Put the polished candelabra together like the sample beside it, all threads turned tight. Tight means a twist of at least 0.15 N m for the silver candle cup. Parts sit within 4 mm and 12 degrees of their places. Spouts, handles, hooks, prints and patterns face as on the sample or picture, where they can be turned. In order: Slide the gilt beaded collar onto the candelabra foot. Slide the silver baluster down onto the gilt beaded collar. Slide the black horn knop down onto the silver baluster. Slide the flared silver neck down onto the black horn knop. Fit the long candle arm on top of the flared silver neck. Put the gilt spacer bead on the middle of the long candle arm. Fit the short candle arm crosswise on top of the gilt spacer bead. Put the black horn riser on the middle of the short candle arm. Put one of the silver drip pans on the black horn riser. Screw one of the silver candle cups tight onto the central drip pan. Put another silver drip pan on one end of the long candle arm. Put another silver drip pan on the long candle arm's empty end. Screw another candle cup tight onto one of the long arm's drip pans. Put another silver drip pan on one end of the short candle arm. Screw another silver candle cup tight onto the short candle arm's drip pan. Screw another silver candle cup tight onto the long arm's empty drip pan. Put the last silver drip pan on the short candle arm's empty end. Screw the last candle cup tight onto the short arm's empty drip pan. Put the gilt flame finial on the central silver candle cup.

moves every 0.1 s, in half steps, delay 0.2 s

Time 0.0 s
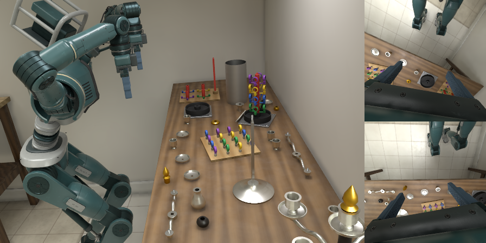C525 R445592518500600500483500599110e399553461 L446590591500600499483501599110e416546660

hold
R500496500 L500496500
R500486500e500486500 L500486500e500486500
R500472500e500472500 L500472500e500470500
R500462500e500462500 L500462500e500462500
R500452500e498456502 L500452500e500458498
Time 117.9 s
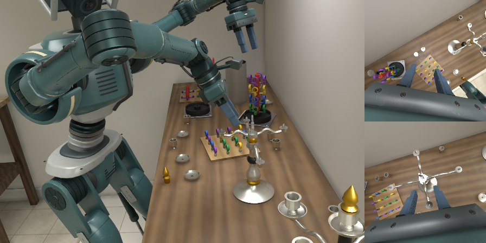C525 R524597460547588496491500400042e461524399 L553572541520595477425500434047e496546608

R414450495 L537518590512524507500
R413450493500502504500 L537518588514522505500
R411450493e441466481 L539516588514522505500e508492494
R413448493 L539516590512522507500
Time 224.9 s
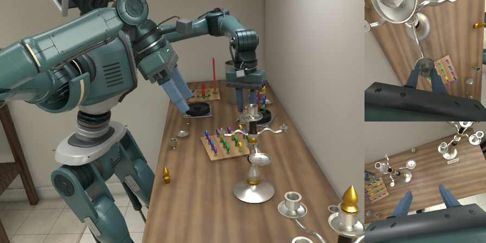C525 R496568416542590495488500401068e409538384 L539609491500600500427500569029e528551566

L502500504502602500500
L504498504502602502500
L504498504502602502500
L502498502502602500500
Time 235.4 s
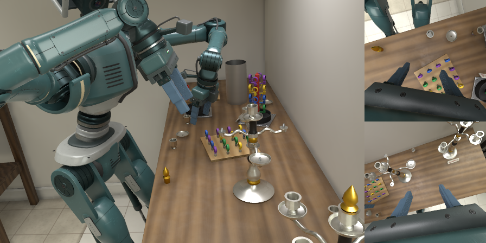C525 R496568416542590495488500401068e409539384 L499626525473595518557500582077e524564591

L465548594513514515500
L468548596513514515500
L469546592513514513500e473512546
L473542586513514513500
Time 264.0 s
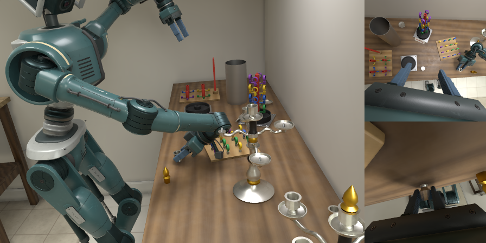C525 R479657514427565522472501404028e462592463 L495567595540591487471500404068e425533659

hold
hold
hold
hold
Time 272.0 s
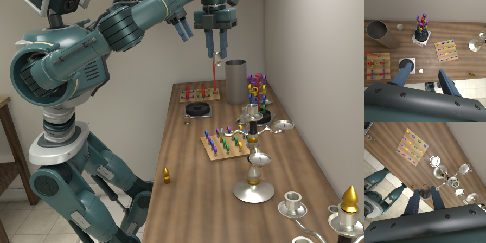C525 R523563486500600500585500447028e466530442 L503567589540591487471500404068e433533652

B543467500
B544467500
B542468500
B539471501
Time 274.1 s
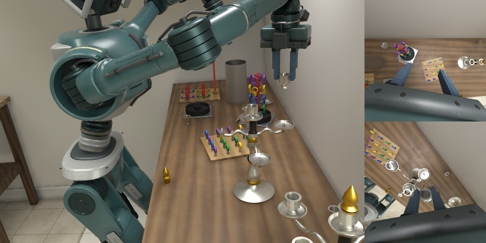C525 R558578457500600500585500447028e503538408 L539567559540591487471500404068e469533623

R500564498
R498540498
R498520500
hold
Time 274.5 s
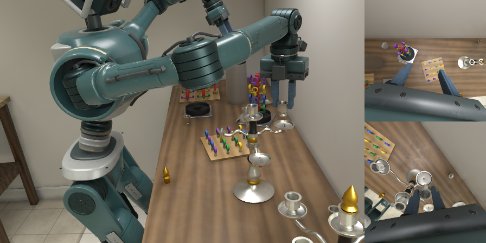C525 R558594456500600500585500447028e503545405 L539567559540591487471500404068e469533623

hold
hold
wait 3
R509508510
R513516519
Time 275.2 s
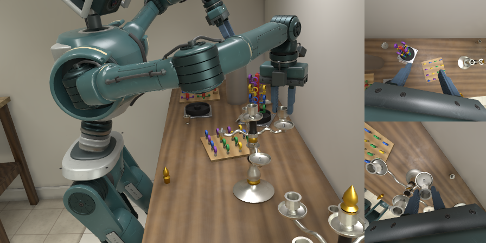C525 R558596456500600500585500447028e503545405 L539567560540591487471500404068e469533623

R511518515
R504516506
R500516500
R500514500
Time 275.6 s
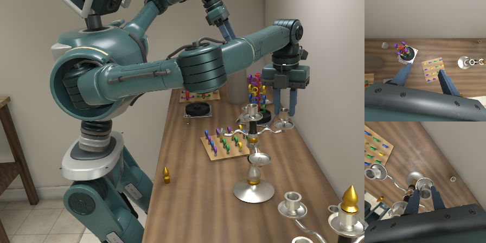C525 R560599459500600500585500447028e505547408 L539567560540591487471500404068e469533623

hold
R500510500
hold
hold
R500508500
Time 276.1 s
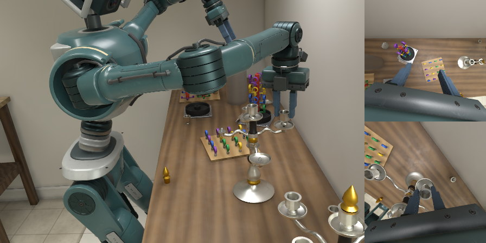C525 R560600459500600500585500447028e505547408 L539567560540591487471500404068e469533623

R500504500
hold
hold
hold
R498504502
R496504502
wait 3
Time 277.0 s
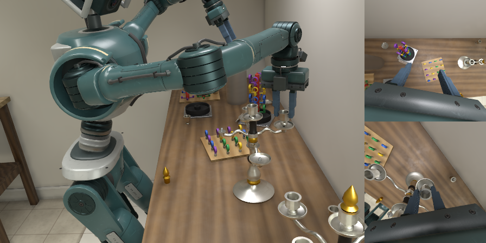C525 R560600460500600500585499447028e505547408 L539567560540591487471500404068e469533623

hold
R498502500
R498504500
R498504500
R498502500
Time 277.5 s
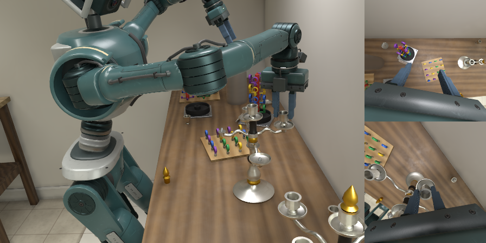C525 R560601460501600500585499447028e505548408 L539567559540591487471500404068e469533623

hold
hold
R496500500500542500500
R496500500502584502500e498490500
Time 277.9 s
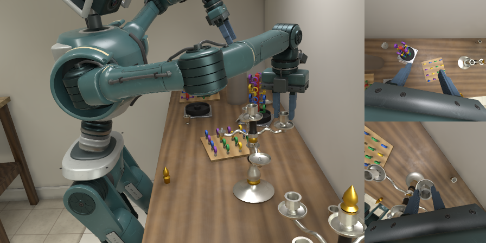C525 R560601460500600500585500447028e505548408 L539567560540591487471500404068e469533623

R496500500502598502500
R496500500500600502500
R496500500502602502500
R494500500502602502500
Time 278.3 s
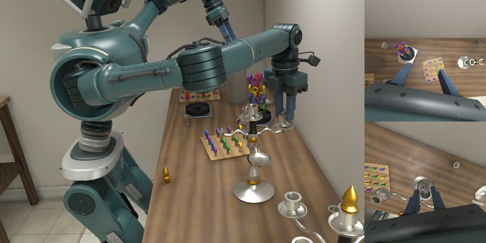C525 R560601460501600499532499405028e505546408 L539567560540591487471500404068e469533623

R494500500502600502500
R494500502502600502500
R496500502502602502500
R496500502504602502500e498488500
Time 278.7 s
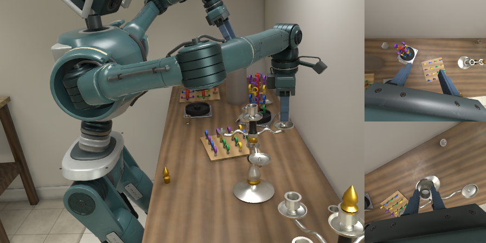C525 R560601459500600499457499410028e505545408 L539567560540591487471500404068e469533623

R494500502504600500500
R496500502502600500500
R496500502502600500500
R496500502502602500500
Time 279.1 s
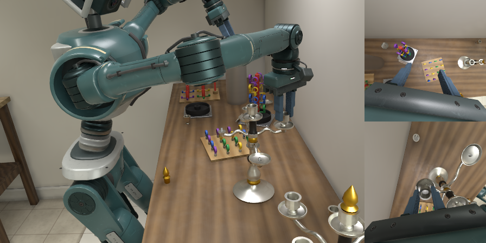C525 R560601459500600500406500465028e505543409 L539567559540591487471500404068e469533623

R496500502502602500500
R496500502502594500500
R496500502500558500500
R498500502500520502500
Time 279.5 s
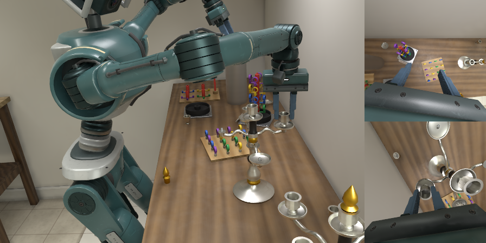C525 R560601459500600500407500538028e504541409 L539567559540591487471500404068e469533623

hold
hold
R498500502500500500511
hold
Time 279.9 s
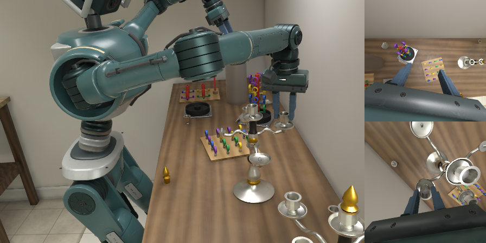C525 R560601459500600500411500546028e504541409 L539567559540591487471500404068e469533623

hold
hold
R500500500500494502500
R500500500500456500500
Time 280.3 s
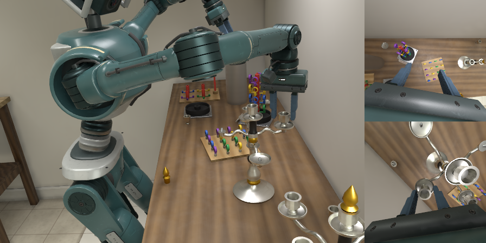C525 R560601460500600500411500546039e504541409 L539567560540591487471500404068e469533623

R500500500500414500500e500502500
R500500500500398500500
R500500502500394498500
R500500500500394498500
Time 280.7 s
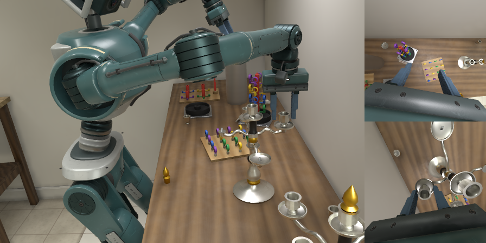C525 R560601460500600500400500494039e504542409 L539567559540591487471500404068e469533623

R500500500498396500500
R500500500498394500500
R500500500500394500500
R500500500500394498500
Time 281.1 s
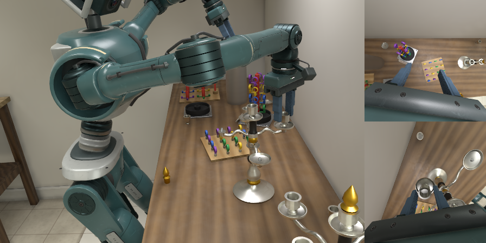C525 R560601460500600500435500424039e505544408 L539567560540591487471500404068e469533623

R500500500500394498500
R500500500500394500500e500502500
R500500500500394500500
R500500500500394498500
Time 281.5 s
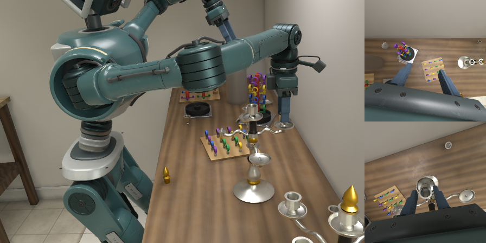C525 R560601460500600500511500401039e505546408 L539567559540591487471500404068e469533623

R500500500498396498500
R500500500498396498500
R500500500500394500500
R500500498500394500500
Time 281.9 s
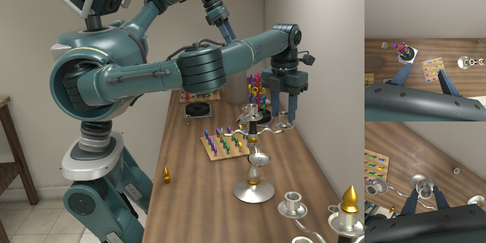C525 R560601460500600500579500439039e505547408 L539567559540591487471500404068e469533623

R502500500500394500500
R500500500498394500500e500502500
R500500502498394498500
R500500500500394498500
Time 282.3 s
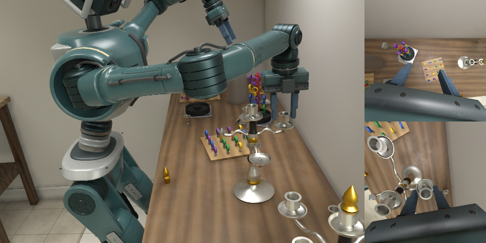C525 R560601460500600500599500516039e505549408 L539567559540591487471500404068e469533623

R500500500500394500500
R500500500498396500500
R500500500498396500500
R500500500500394500500e498498498
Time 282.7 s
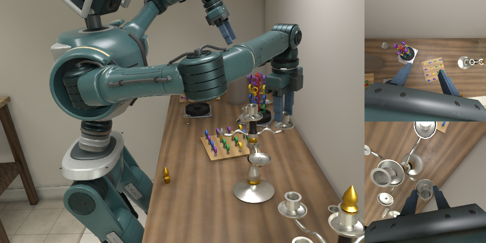C525 R560601460500600500557500582039e506550407 L539567559540591487471500404068e469533623

R500500500500394500500
R500498500500394498500
R500500500500402498500
R500500500498440500500
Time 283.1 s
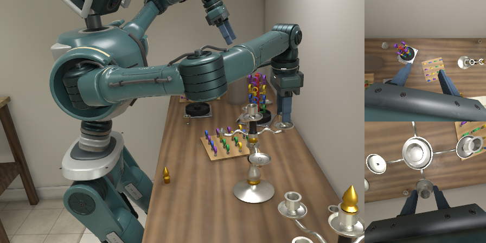C525 R560601460500600501480500598039e505551407 L539567560540591487471500404068e469533623

R500500500498478500500
hold
hold
R500500500500502500460
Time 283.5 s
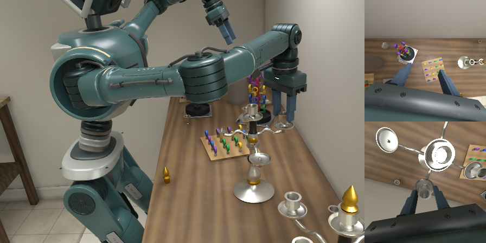C525 R560601460500600500453500588039e506551407 L539567560540591487471500404068e469533623

hold
hold
hold
hold
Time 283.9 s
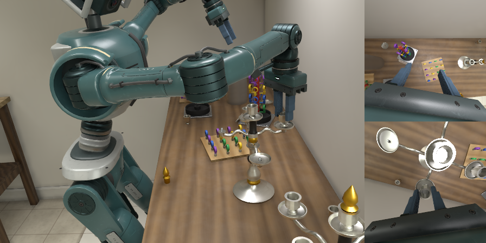C525 R560601459500600500454500589029e506551407 L539567559540591488471500404068e469533623

hold
R500500502502506500500
R500500502502544500500
R498500502502586502500
R498500502502602502500
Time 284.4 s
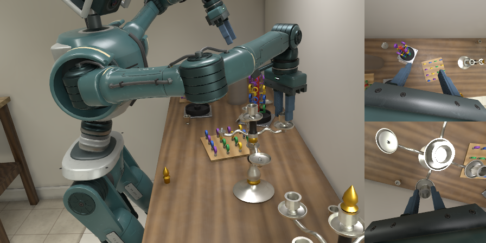C525 R560601459500600500467500595028e506551407 L539567559540591488471500404068e469533623

R500500502502604502500
R500500502502606500500e498490500
R500500502502606500500
R500500500502606500500
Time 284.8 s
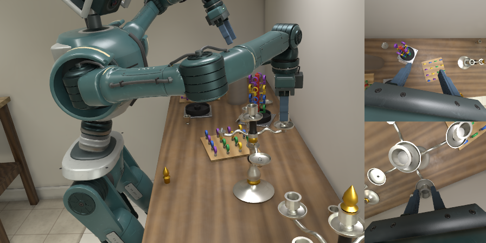C525 R560601460500600499545501589028e506550408 L539567560540591488471500404068e469533623

R498500500502606500500
R498500500502604500500
R498500500502606500500
R498500500502606500500
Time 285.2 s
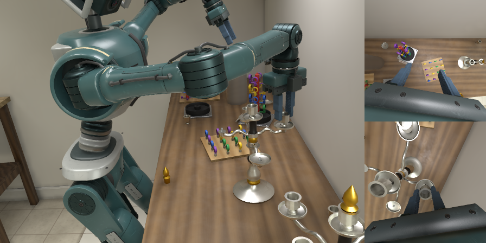C525 R560601460499600499596501529028e506549408 L539567560540591487471500404068e469533623

R498500500502606500500
R498500498500606500500e496490496
R496500498500606500500
R496500500500604500500
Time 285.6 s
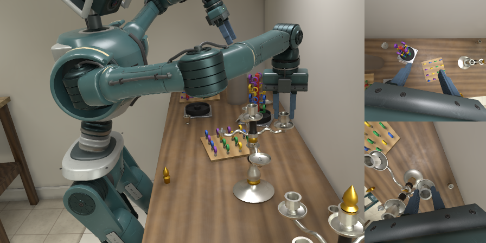C525 R560601460500600500587500450028e505548408 L539567559540591487471500404068e469533623

R496500500500606502500
R496500500502606502500
R496500500502606502500e498490500
R494500500502606502500
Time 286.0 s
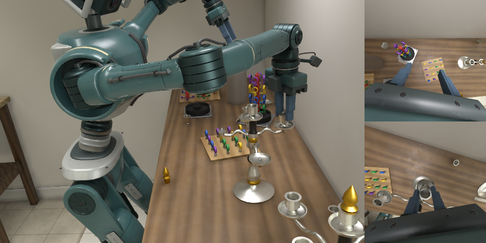C525 R560601460500600500524500403028e505547408 L539567559540591487471500404068e469533623

R494500500502604502500
R496500502502606502500
R496500502502606502500
R494500502504606500500
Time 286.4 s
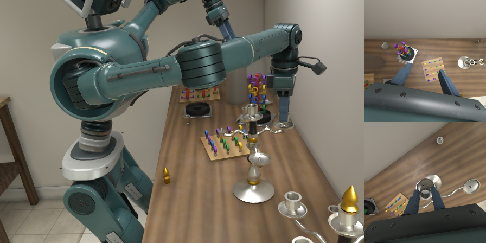C525 R560601459500600499446499416028e505544409 L539567559540591487471500404068e469533623

R496500502502604500500e494484498
R496500502502604500500
R496500502502606500500
R496500502502606500500
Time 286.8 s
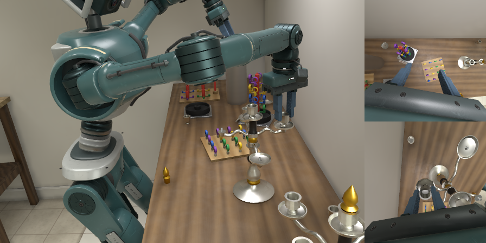C525 R560601459500600499402500480028e504542409 L539567559540591487471500404068e469533623

R496500502502598500500
R496500502502560500500
R498500502500520500500
hold
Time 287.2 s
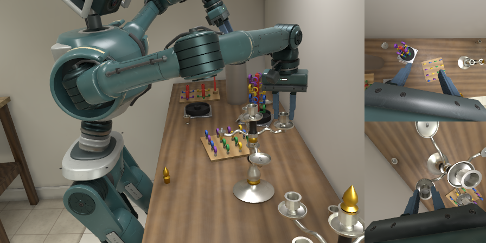C525 R560601459500600500411500545028e504540409 L539567559540591488471500404068e469533623

R498500502500500500500
hold
R498500502500498500511
hold
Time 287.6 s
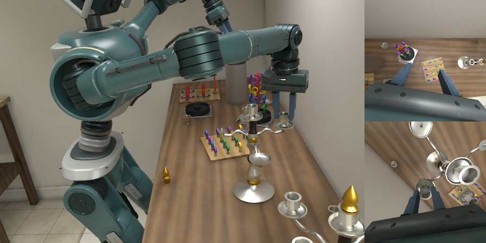C525 R560601459500600500412500547028e504540409 L539567559540591488471500404068e469533623

R498500500
hold
R500500498500492500500
R500500500500456500500
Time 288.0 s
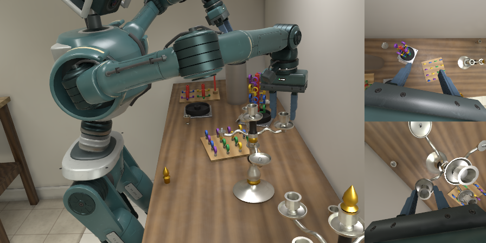C525 R560601460500600500411500546039e504540409 L539567560540591487471500404068e469533623

R500500500500416500500
R502500500500398500500
R500500500500394500500
R500500500498394498500
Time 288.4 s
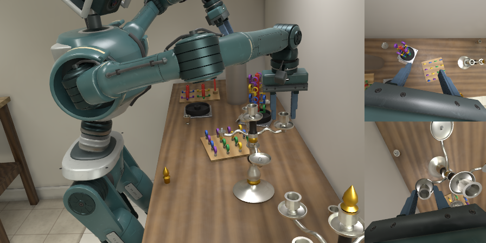C525 R560601460500600500400500494039e504542409 L539567560540591487471500404068e469533623

R500500500498394498500
R500500500500394500500
R500500500500394500500e500500500
R500500500500394498500
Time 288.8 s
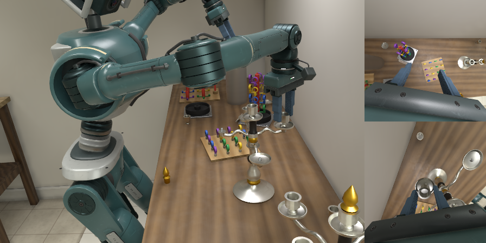C525 R560601460500600500436500424039e505545408 L539567560540591487471500404068e469533623

R500500502500394498500
R500500500498396500500
R500500500498394500500
R500500500500394500500
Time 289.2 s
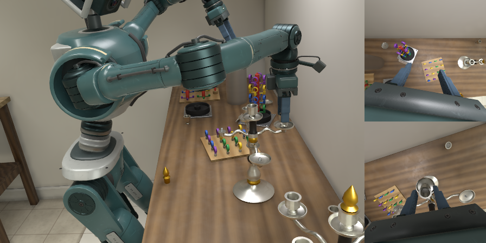C525 R560601460500600500511500401039e505546408 L539567559540591487471500404068e469533623

R500500500500394500500
R500500500500394498500
R500500500500394498500
R500500500500394500500
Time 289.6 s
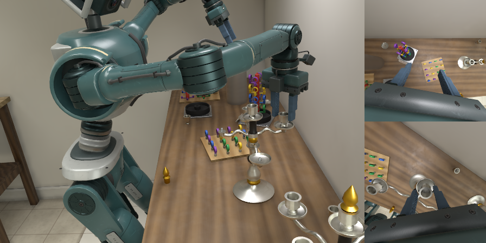C525 R560601460500600500580500439039e505548408 L539567560540591487471500404068e469533623

R500500500498394500500e500502500
R502500500498396498500
R502500500500394500500
R500500500500394500500
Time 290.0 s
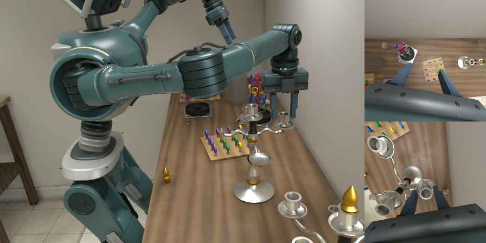C525 R560601460500600500599500516039e505549408 L539567559540591487471500404068e469533623

R500500500500394500500
R500500500498394500500
R500500500498394498500e498498498
R500500500500394498500
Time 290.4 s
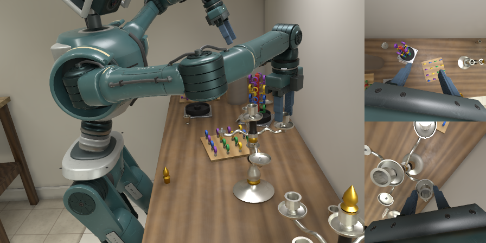C525 R560601460500600500556500583039e506551408 L539567559540591487471500404068e469533623

R500498500500394500500
R500500500498396500500
R500500500498402500500
R500500500500440500500
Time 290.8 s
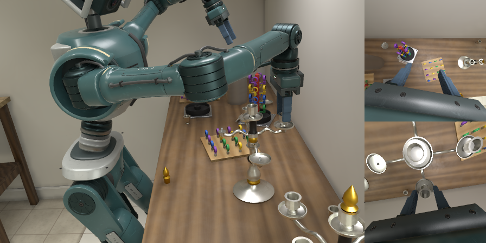C525 R560601460500600500479500598039e506551407 L539567559540591487471500404068e469533623

R500500500500480500500
hold
hold
R500500500500500500460
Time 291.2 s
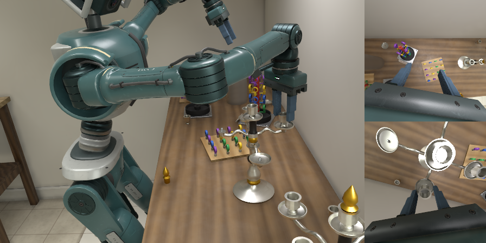C525 R560601460500600500454500589039e506552408 L539567559540591487471500404068e469533623

hold
hold
hold
hold
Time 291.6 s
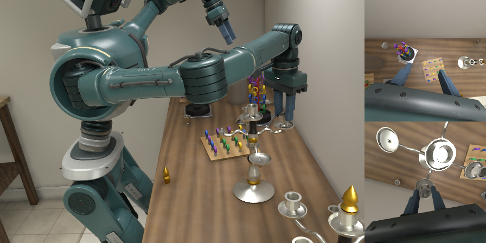C525 R560601459500600500454500589029e506552408 L539567559540591488471500404068e469533623

hold
R498500502500524500500
R498500502502568500500
R498500502502596500500
R498500502502606502500e498488500
R498500500502606502500
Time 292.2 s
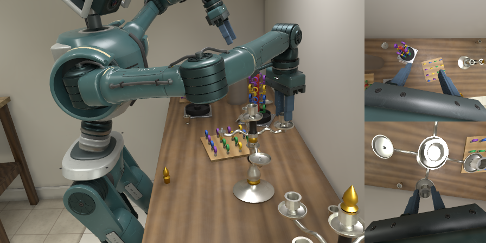C525 R560601459500600500485500599028e506551407 L539567559540591488471500404068e469533623

R498500500502608500500
R498500500502608500500
R498500500502606500500
R498500500502606500500
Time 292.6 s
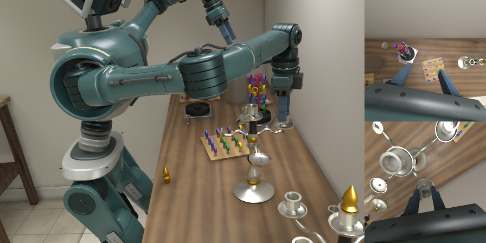C525 R560601460500600499562501579028e506549408 L539567560540591487471500404068e469533623

R498500500502606500500
R498500500502606500500
R498500500502606500500
R498500500502608500500
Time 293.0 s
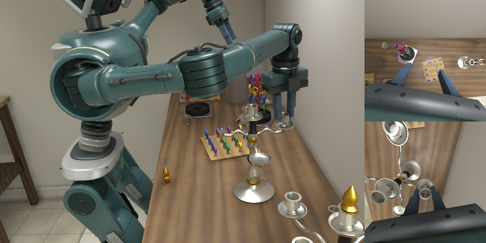C525 R560601460500600499599500510029e506549408 L539567560540591487471500404068e469533623

R498500498502608500500e496488496
R496500498500606500500
R496500498500606502500
R496500500500606502500
